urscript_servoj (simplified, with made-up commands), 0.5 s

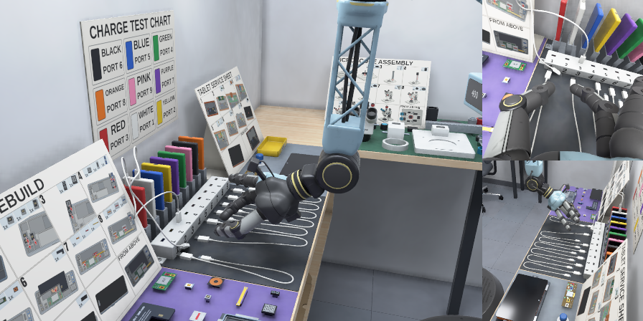R joints -29 59 -5 121 36 -53 82, 738 157 85, 81 -17 -56, -9 -98 17, 27, tips 0 -26 176, 30 125 157, 0 24 178, -30 125 157. Torso joints 601. Base. Camera 640 1054 574, 7 -93 -36, -100 -8 1
servoj([-0.4990, 1.0290, -0.0812, 2.1039, 0.6318, -0.9240, 1.4305])
rq_move(209)
set_thumb([0.000, -0.026, 0.176])
set_index([0.030, 0.125, 0.157])
set_middle([0.000, 0.024, 0.178])
set_ring([-0.030, 0.125, 0.157])
set_torso([0.601])
set_base([0.000, 0.000, 0.0000])

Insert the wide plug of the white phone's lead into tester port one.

servoj([-0.6087, 1.0860, -0.1894, 1.9230, 0.7126, -0.7612, 1.0818])
rq_move(210)
set_base([0.000, 0.000, -0.0002])
